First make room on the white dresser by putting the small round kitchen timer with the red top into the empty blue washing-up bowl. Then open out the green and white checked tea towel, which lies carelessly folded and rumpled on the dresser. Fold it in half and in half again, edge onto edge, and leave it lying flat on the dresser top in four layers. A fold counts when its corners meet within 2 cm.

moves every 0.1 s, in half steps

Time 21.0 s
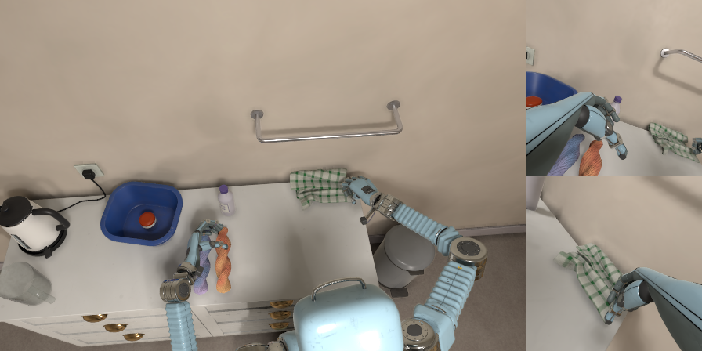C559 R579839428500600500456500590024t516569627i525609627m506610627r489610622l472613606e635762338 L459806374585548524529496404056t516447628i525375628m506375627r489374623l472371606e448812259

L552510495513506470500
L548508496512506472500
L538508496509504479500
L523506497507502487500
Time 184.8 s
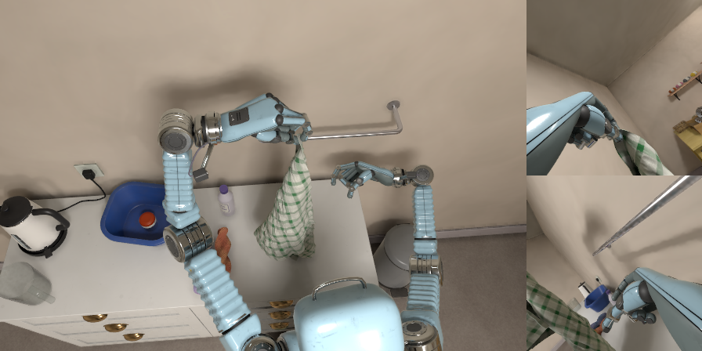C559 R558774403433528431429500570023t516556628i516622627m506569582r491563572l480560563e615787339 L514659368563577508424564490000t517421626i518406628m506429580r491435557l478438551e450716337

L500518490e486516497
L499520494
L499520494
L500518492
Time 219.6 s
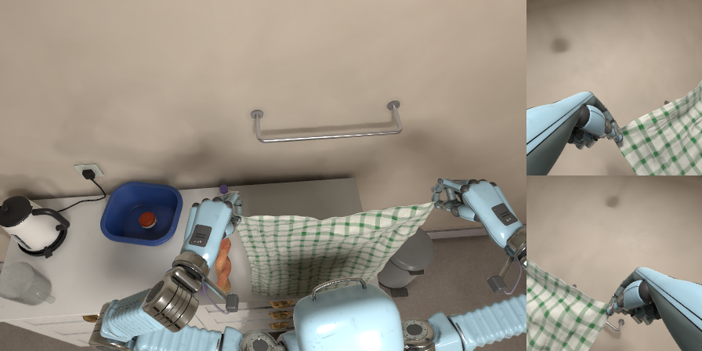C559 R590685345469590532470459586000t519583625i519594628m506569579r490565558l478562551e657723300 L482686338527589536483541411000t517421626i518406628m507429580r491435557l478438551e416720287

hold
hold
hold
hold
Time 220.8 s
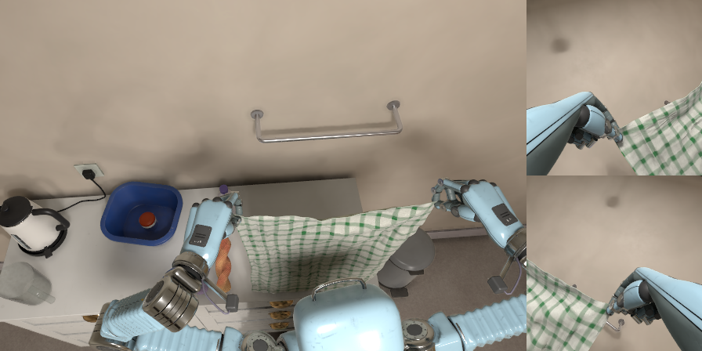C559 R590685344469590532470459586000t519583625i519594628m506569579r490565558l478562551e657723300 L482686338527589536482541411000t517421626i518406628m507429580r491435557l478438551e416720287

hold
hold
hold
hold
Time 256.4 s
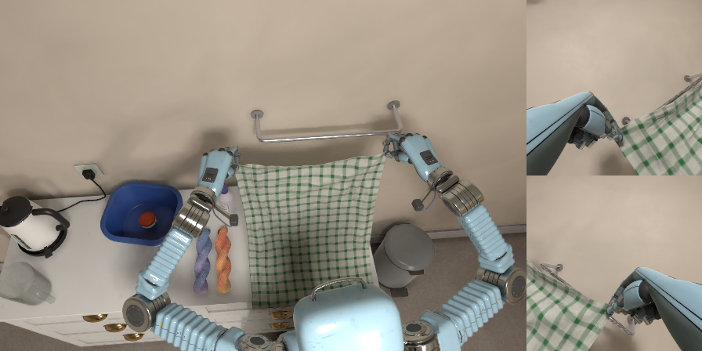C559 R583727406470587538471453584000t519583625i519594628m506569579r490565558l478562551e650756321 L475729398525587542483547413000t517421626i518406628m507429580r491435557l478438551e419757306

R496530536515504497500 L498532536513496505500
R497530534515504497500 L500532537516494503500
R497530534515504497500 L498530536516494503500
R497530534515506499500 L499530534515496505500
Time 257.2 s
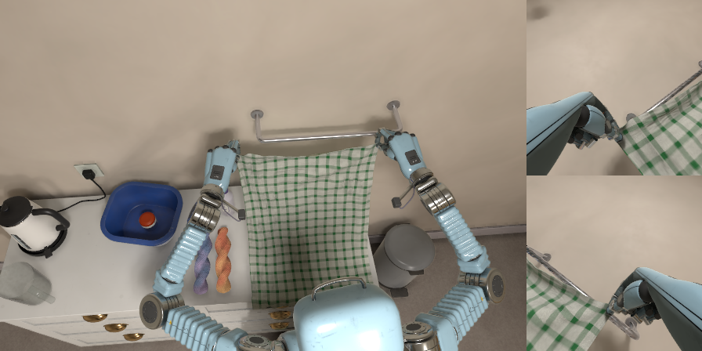C559 R582738421475579556474439575000t519583625i519594628m506569579r490565558l478562551e645771323 L474740414517579558484561422000t517421626i518406628m507429580r491435557l478438551e425772308

R499490506 L499492504
R500490502 L500492502
R502490502 L500492502
R502488502 L500490502
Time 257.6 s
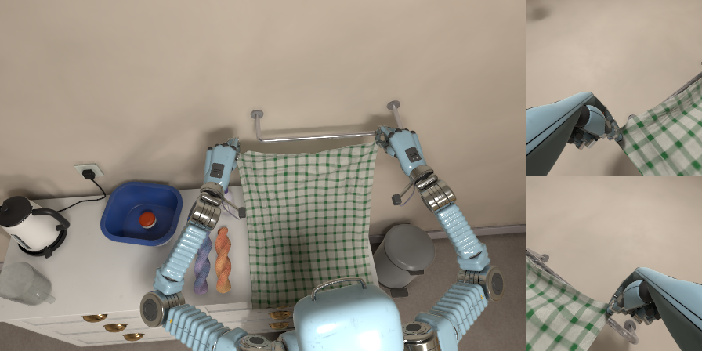C559 R582736422475579556474439575000t519583625i519594628m506569579r490565558l478562551e644770324 L474738414517579559485561422000t517421626i518406628m507429580r491435557l478438551e425771310

R500488502 L500490502
R500490502 L500492502
hold
hold
hold
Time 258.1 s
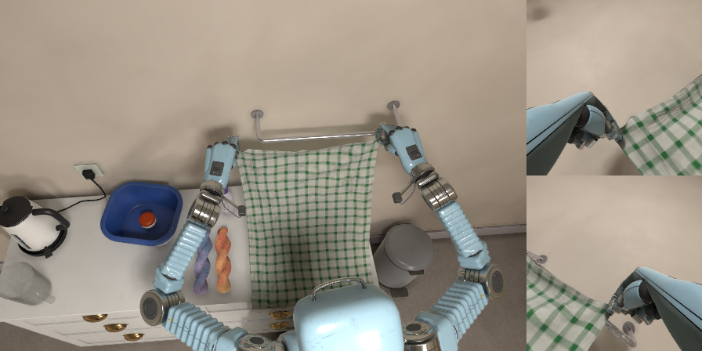C559 R582734422475579556474439575000t519583625i519594628m506569579r490565558l478562551e644768325 L474737415517579559485561422000t517421626i518406628m507429580r491435557l478438551e425770311

hold
hold
hold
hold
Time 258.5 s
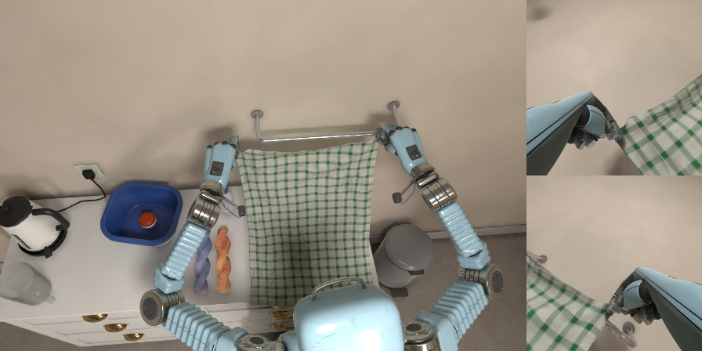C559 R582734422475579556474439575000t519583625i519594628m506569579r490565558l478562551e644768325 L474737415517579559485561422000t517421626i518406628m507429580r491435557l478438551e425770311

hold
hold
hold
hold
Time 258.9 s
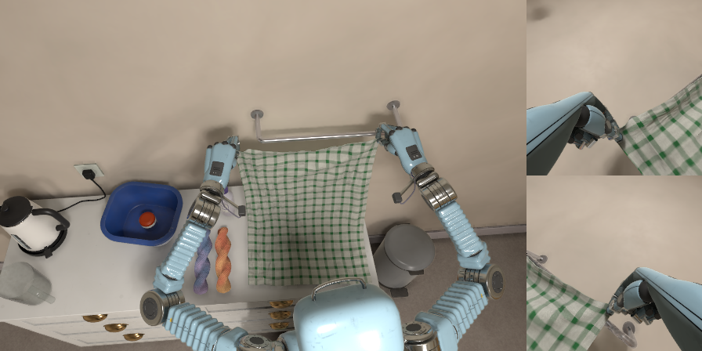C559 R582734422475579556474439575000t519583625i519594628m506569579r490565558l478562551e644768325 L474737415517579559485561422000t517421626i518406628m507429580r491435557l478438551e425770311

hold
hold
hold
hold
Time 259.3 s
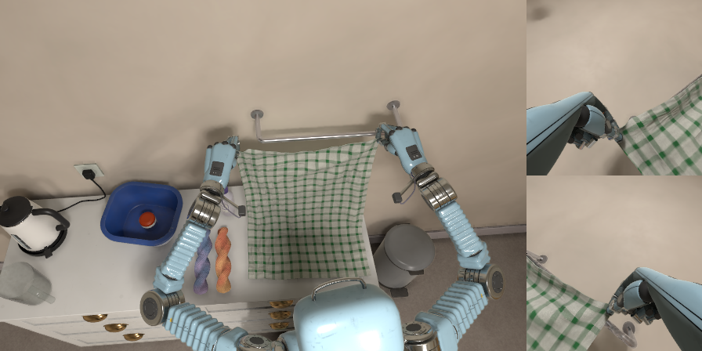C559 R582734422475579556474439575000t519583625i519594628m506569579r490565558l478562551e644768325 L474737415517579559485561422000t517421626i518406628m507429580r491435557l478438551e425770311

hold
hold
hold
hold
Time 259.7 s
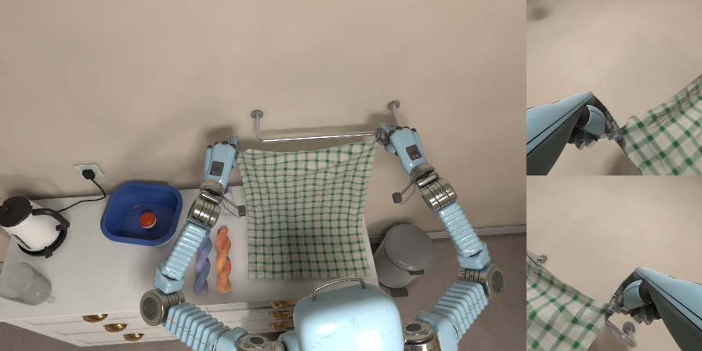C559 R582734422475579556474439575000t519583625i519594628m506569579r490565558l478562551e644768325 L474737415517579559485561422000t517421626i518406628m507429580r491435557l478438551e425770311

hold
hold
hold
hold
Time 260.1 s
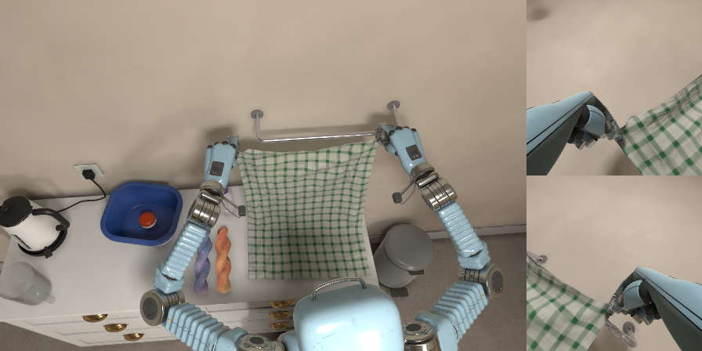C559 R582734422475579556474439575000t519583625i519594628m506569579r490565558l478562551e644768325 L474737415517579559485561422000t517421626i518406628m507429580r491435557l478438551e425770311

hold
hold
hold
hold
hold
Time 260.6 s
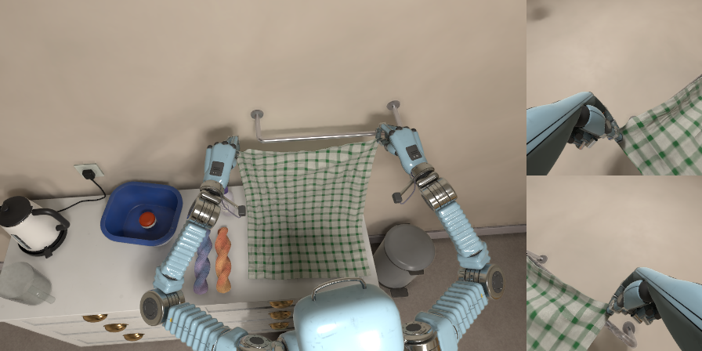C559 R582734422475579556474439575000t519583625i519594628m506569579r490565558l478562551e644768325 L474737415517579559485561422000t517421626i518406628m507429580r491435557l478438551e425770311

R500512498502500500500 L500510498502500500500
R500528498504502501500 L500526498
R500546500506502501500 L500544500504498501500
R500560500506502501500 L500554500506498499500
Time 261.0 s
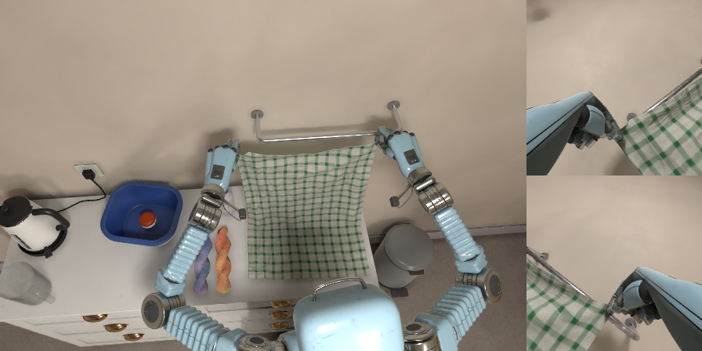C559 R582738422476578558474437574000t519583625i519594628m506569579r490565558l478562551e643774323 L474741415516578560485562423000t517421626i518406628m507429580r491435557l478438551e426775308

R500566498506502499500 L500560498508498500500
R500566498506502499500 L500562498508498502500
R498568498506502501500 L500562498506498501500
R498568500506502501500 L500562500506498499500
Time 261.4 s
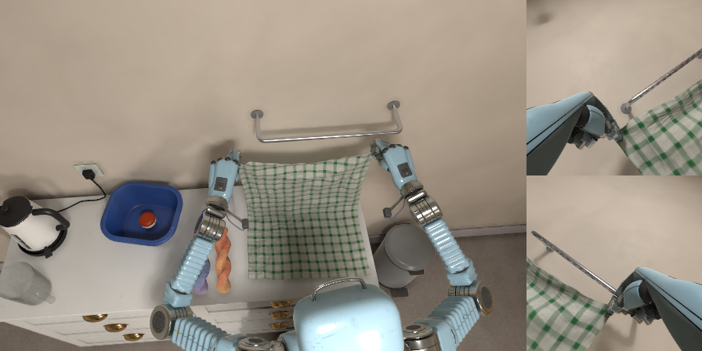C559 R582755422476575562476434571000t519583625i519594628m506569579r490565558l478562551e641786316 L474756415515575565486566427000t517421626i518406628m507429580r491435557l478438551e429787302

R500568500508502500500 L500562500508498500500
R500566500508502500500 L500562502506498501500
R501564504 L501560504504498501500
R500562508502502500500 L502558509
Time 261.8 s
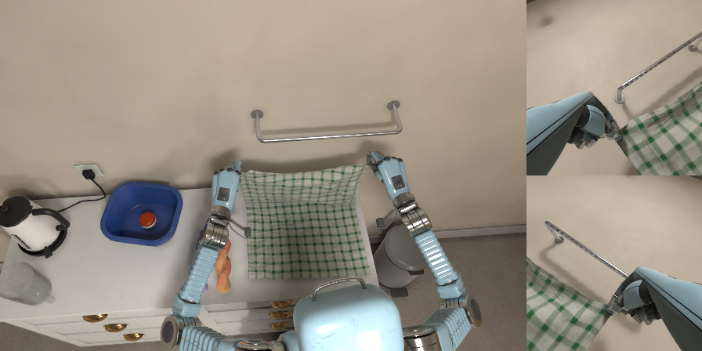C559 R582767423477572566477430568000t519583625i519594628m506569579r490565558l478562551e636796310 L474768415514572568487570429000t517421626i518406628m507429580r491435557l478438551e435797297

R501556515 L501556515502500500500
R502552519 L500552520
R501542525 L500544529
R502530529 L502532537
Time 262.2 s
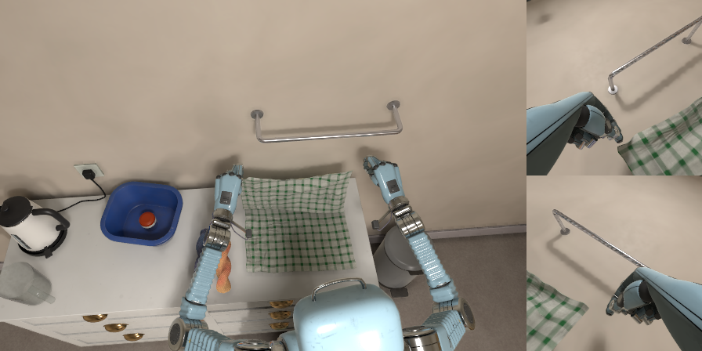C559 R582780427477571566477430567000t519583625i519594628m506569579r490565558l478562551e633800308 L474780420514571569487571430000t517421626i518406628m507429580r491435557l478438551e439801297

R501520531 L501520543
R502514529 L501512543
R502510519 L501508533
R503504505 L500504516
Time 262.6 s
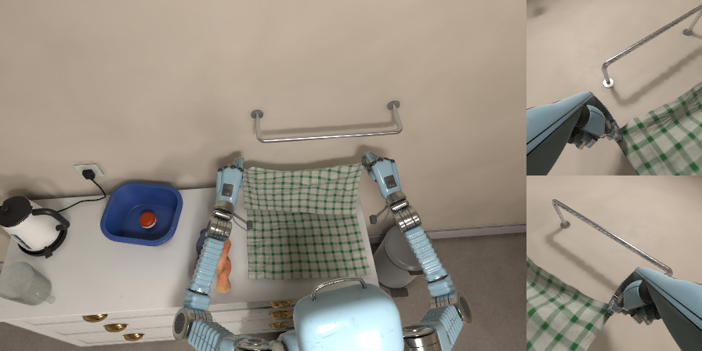C559 R583784433477571566477430567000t519583625i519594628m506569579r490565558l478562551e631799312 L475784429514571569486570430000t517421626i518406628m507429580r491435557l478438551e441800303

R505498479 L501500484
R504494454 L504496454
R503492441 L505492440
R503494439 L503492441
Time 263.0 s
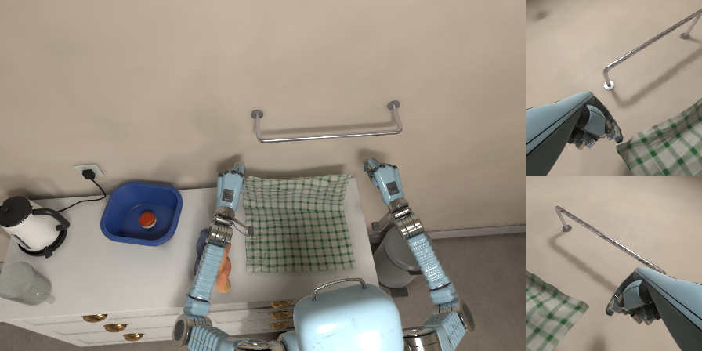C559 R583783425477571567477430567000t519583625i519594628m506569579r490565558l478562551e633802306 L475784422514571569487570430000t517421626i518406628m507429580r491435557l478438551e441802297

R504500444 L502498443
R504504444 L504504444
R505516442497496497500 L505516442496502501500
R505530440493492496500 L505530440491506502500
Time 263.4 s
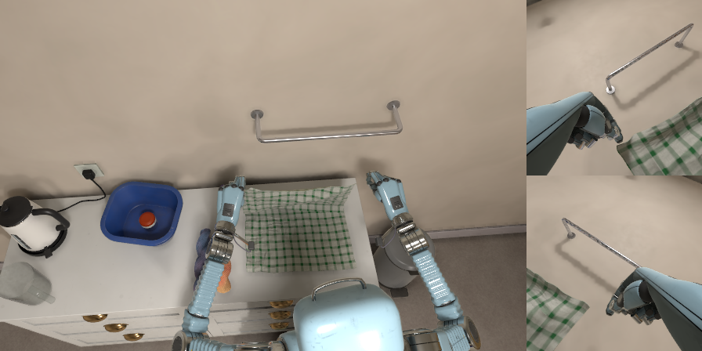C559 R584784414477571566477430568000t519583625i519594628m506569579r490565558l478562551e636803294 L476784411514571569487570430000t517421626i518406628m507429580r491435557l478438551e440805286

R505542442491492496500 L505544442489510504500
R506552444489492495500 L504552444489510504500
R506556446489490495500 L506556446489510504500
R505556448489490495500 L505556448489510504500
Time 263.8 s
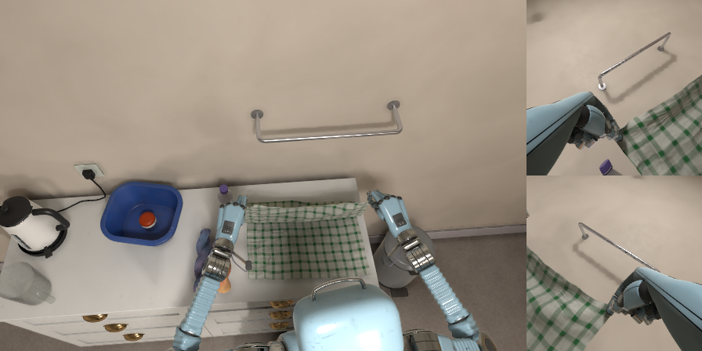C559 R586796400476577559470437571000t519583625i519594628m506569579r490565558l478562551e643799282 L477796396516577561479563425000t517421626i518406628m507429580r491435557l478438551e434802273

R505556450489490494500 L505556450487508503500
R505556450489490494500 L503556449487508503500
R504556452489492495500 L502554451489508504500
R502556451491492496500 L502556453489508502500
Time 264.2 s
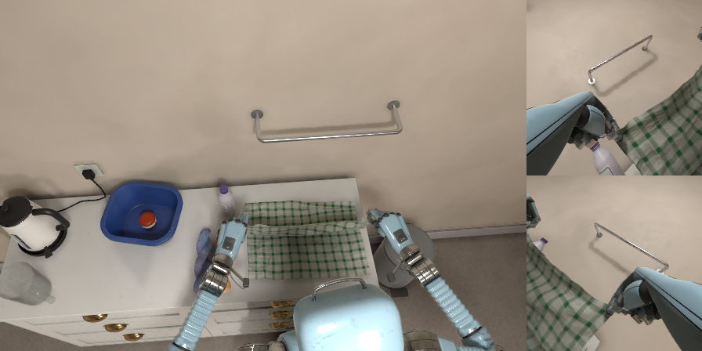C559 R587808388475583551462444574000t519583625i519594628m506569579r490565558l478562551e649792272 L478808385517583554473556422000t517421626i518406628m507429580r491435557l478438551e430798263

R502556453491492496500 L504558454489508502500
R504558454489492495500 L504556454491508504500
R504556454489492495500 L502556453491508504500
R504556456491492494500 L502556455489508504500
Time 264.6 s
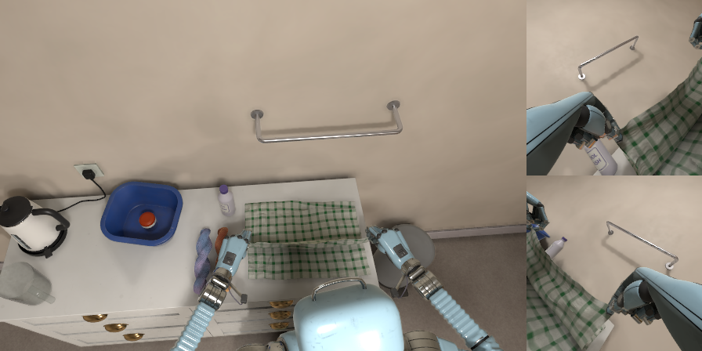C559 R587821377475587543456450575000t518583625i519594629m506569579r490565558l478562551e652787266 L479821374518587547467550420000t517421626i518406628m507429580r491435557l478438551e428793255

R502550462493492494500 L503550460489508502500
R503544466493494496500 L503544466491506502500
R503542468492496498500 L503542470493504503500
R503542470494496499500 L502542472493504503500
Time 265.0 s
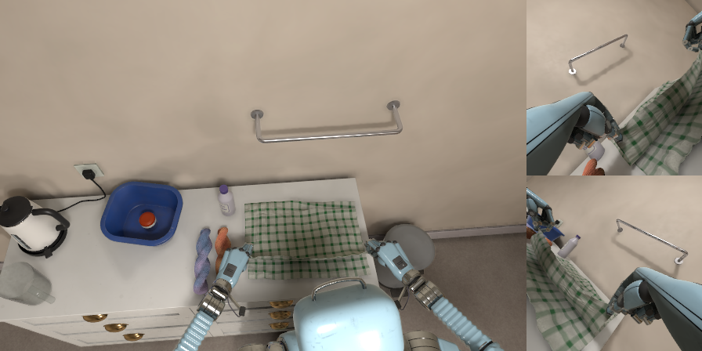C559 R588830370476589538452455575000t518583625i519594629m506569579r490565558l478562551e653783264 L480830367519589541463545419000t517421626i518406628m507429580r491435557l478438551e426790252

R501534476495496497500 L501534476496504501500
R500526484495496497500 L500526482496504501500
R500514492 L500514490
L500504498
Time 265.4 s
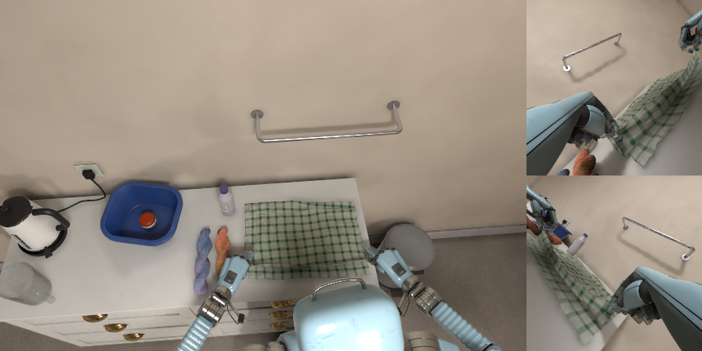C559 R588837365477591535449458575000t518584625i519594629m506569579r490565558l478562551e654782263 L480838362519591537460542418000t517421626i518406628m507429580r491435557l478438551e426789251

hold
hold
hold
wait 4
R501490506 L500490508
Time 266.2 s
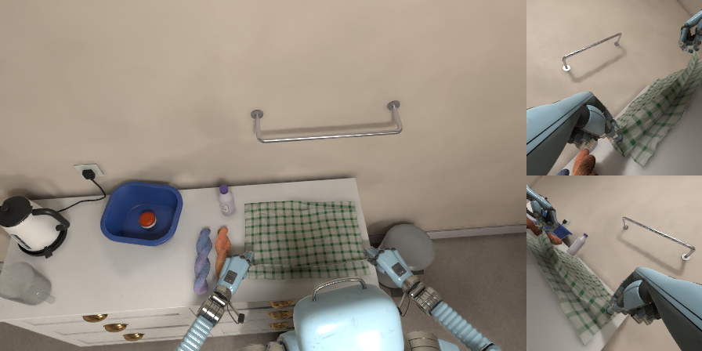C559 R588837365477591534449458576000t518584625i519594629m506569579r490565558l478562551e654782264 L480838362519591537460542418000t517421626i518406628m507429580r491435557l478438551e426789251

R500478516 L500478518
R497462532 L499462531
R497448542 L499448541502500500500
R498442547502502500500 L498442547502498498500
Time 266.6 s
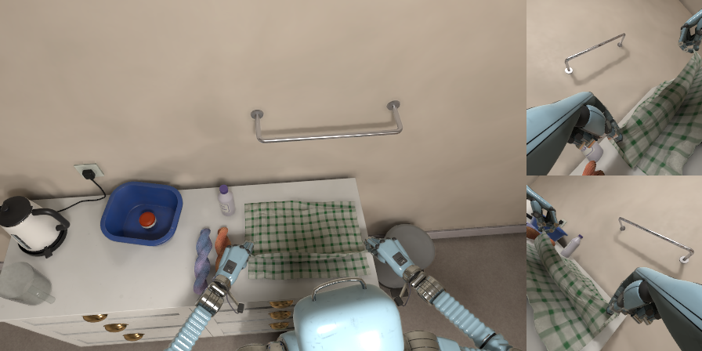C559 R588828373477591535449458576000t518584625i519594629m506569579r490565558l478562551e656780269 L480828369519591538461542418000t517421626i518406628m507429580r491435557l478438551e423787256

R498440549505504503500 L498438547505496497500
R497434553511508506500 L497434551511492496500
R498428557517512508500 L496430556517488496500
R497428559519514508500 L495428560520486494500
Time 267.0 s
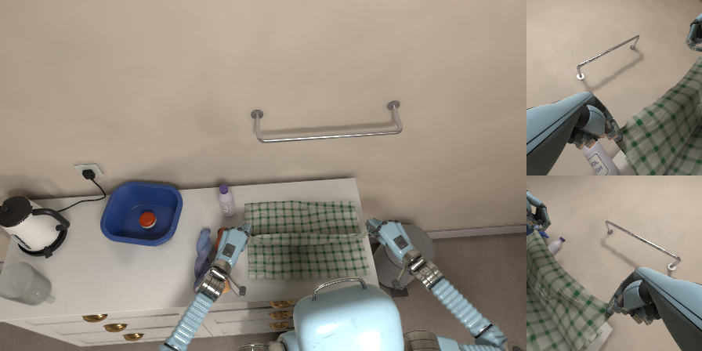C559 R587813385475586544457450575000t519583625i519594629m506569579r490565558l478562551e654783274 L479813382519586547467550420000t517421626i518406628m507429580r491435557l478438551e424790263

R495428560519514508500 L495428560520484494500
R495430562519514508500 L497430561518484494500
R495430562517514508500 L497430563517486496500
R496432565515512507500 L496432565515488495500
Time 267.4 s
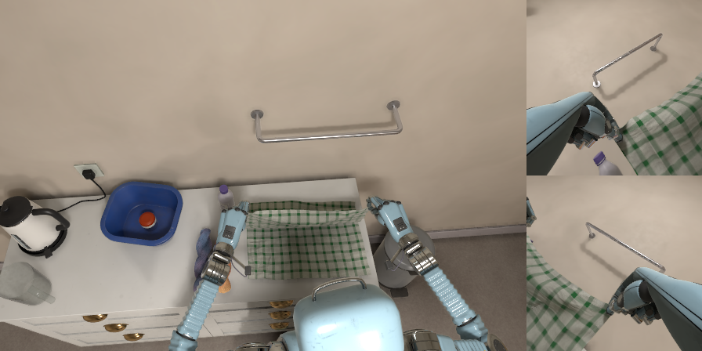C559 R586799398475580555466440572000t519583625i519594628m506569579r490565558l478562551e647795281 L478799394517580558477561424000t517421626i518406628m507429580r491435557l478438551e432800272

R496432567511510506500 L496434567513490497500
R495434569509510504500 L496434567511492496500
R495436569511508505500 L496436567511492496500
R494446564511508505500 L496444567511492498500
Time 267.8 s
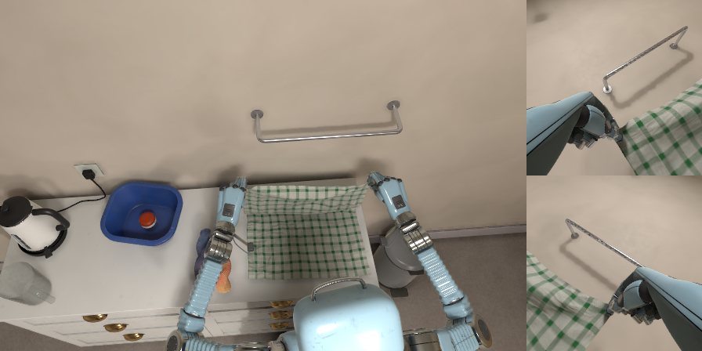C559 R585783415476573564474432569000t519583625i519594628m506569579r490565558l478562551e640799296 L477783412515573566485568428000t517421626i518406628m507429580r491435557l478438551e437802288

R495458562509508504500 L496456565509494498500
R495472558 L496472556
R497484553 L497484553
R497492551 L497492551502498500500
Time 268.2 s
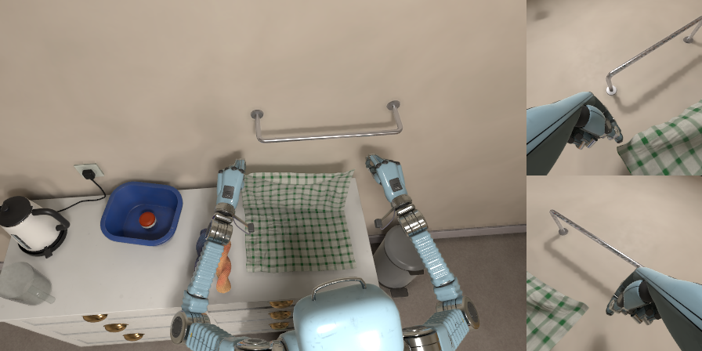C559 R584778428477571566477430567000t519583625i519594628m506569579r490565558l478562551e635798308 L476778425514571569487570430000t517421626i518406628m507429580r491435557l478438551e440800300

R497498551 L497496551
R497500553 L497500551
R496500548 L496500548
R498500528 L497500530
